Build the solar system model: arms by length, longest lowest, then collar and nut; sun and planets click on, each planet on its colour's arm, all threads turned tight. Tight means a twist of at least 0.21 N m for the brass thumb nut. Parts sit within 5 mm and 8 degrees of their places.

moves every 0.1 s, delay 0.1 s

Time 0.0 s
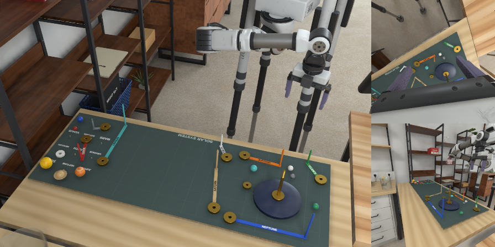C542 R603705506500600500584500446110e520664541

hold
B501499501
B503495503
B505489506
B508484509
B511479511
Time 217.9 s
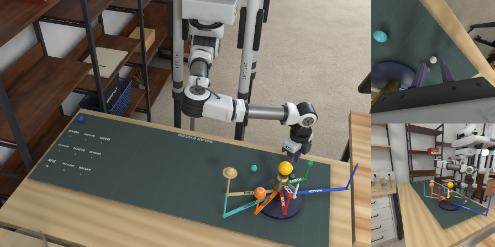C542 R599762488500600499574501567032e509693492

R500513500501500500500
R500513500
R500513500
R500511500
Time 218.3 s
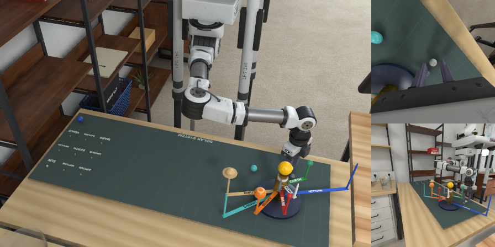C542 R599766488500600500574500567032e509695492

R500508500
R500504500
R500502500
hold
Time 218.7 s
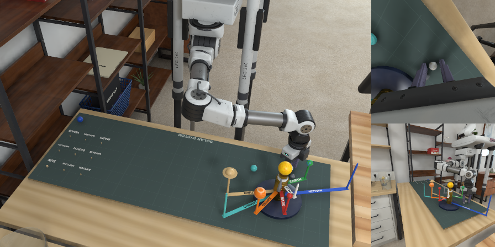C542 R599770488500600500574500567032e509697492

R500500500500500500468
hold
hold
hold
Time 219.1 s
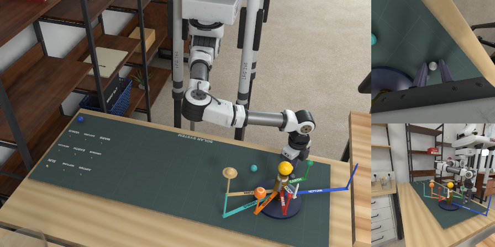C542 R599770488500600500574500567022e509697492

hold
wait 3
R500498500
R500494500
R500486500
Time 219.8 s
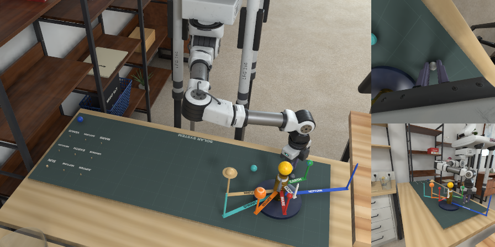C542 R599769488500600500574500567018e509697492

R500478499
R499466497500501500500
R498456494500502500500
R497445486500504500500
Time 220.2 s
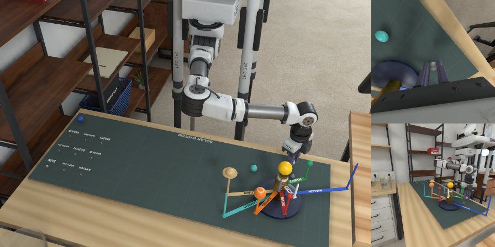C542 R599756487500600500575500566018e508689492

R495441478500506500500
R493442470500509500500
R492447463500512500500
R490454455500514501500
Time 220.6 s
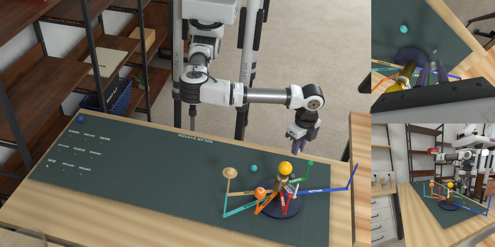C542 R597734477500600500582500558018e507680493

R489462450500515501500
R488472446500516500500
R488482444499517500500
R488496448499516500500
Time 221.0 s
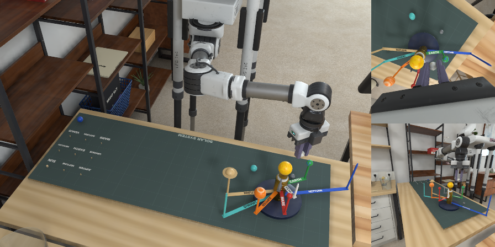C542 R592720455499600501592500538018e510673494

R490507456499514500500
R493516469499510500500
R497519482499505501500
R499516492499502501500
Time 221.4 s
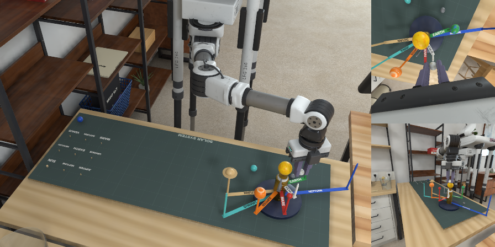C542 R589724439499600500598501521018e517675493

R500510497
R500505500
hold
hold
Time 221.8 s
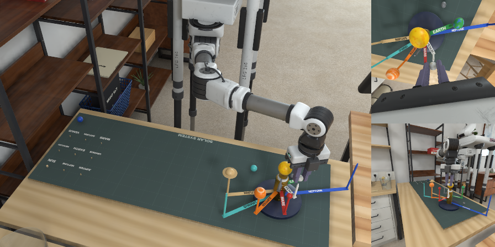C542 R589726438499600499598501520018e517676493

hold
R500504500500500499500
R500507500
R500508500
R501507500
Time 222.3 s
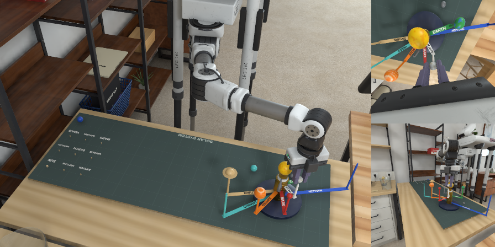C542 R589729438500600500598501520018e516677493

R500507500
R500507500
R500506500
R500505500
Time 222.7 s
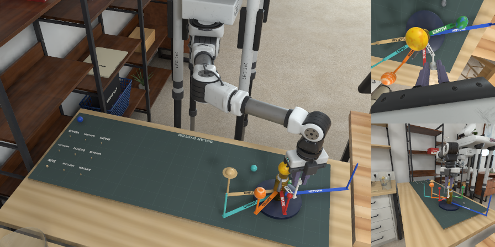C542 R589731438500600499598501520018e516679493

R500505500
R500506500
R500507500
R500509500
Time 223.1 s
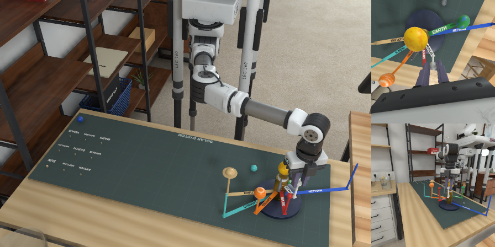C542 R589732438500600499598501520018e516679493

R500511500
R500513500
R500515500
hold
hold
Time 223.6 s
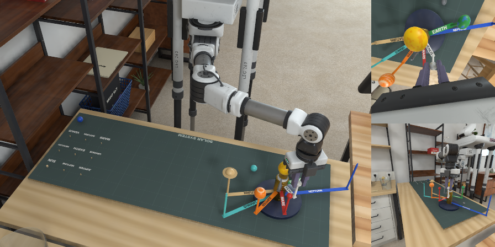C542 R589732438500600498598500520018e516679493

R500512500
R500508501
R500505501
R500502501
R500500500
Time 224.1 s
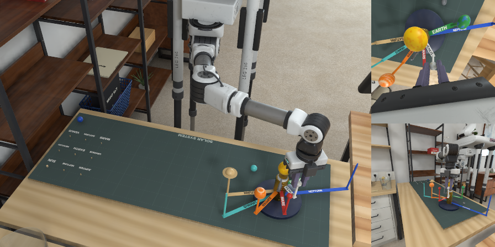C542 R589732438500600499598501520018e516679493

R500499500
hold
hold
R500498500500500500513
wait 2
